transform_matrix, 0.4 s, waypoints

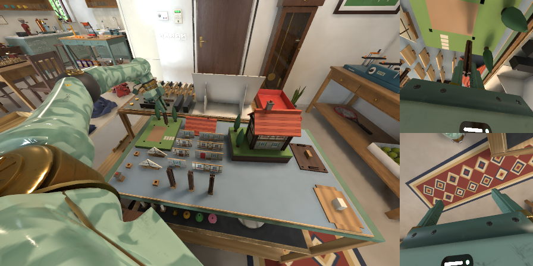R 230 -489 244, 1 -1 -100, 95 33 0, 110. L 492 589 158, 15 -31 -94, 89 46 -1, 16. Base. Head 39 42. Camera 139 53 540, 57 47 -67, 63 -77 0
right matrix: -0.326 0.945 0.006 0.230 0.945 0.326 -0.007 -0.489 -0.009 0.004 -1.000 0.244; gripper: 0.110
left matrix: -0.436 0.886 0.154 0.492 0.831 0.463 -0.309 0.589 -0.346 -0.007 -0.938 0.158; gripper: 0.016
base: 0.000 0.000 0.000
head: 0.686 0.732

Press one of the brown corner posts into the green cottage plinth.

right matrix: -0.325 0.946 0.007 0.230 0.946 0.325 -0.008 -0.489 -0.009 0.004 -1.000 0.244
left matrix: -0.491 0.853 0.177 0.503 0.804 0.522 -0.285 0.600 -0.336 0.003 -0.942 0.144; gripper: 0.000
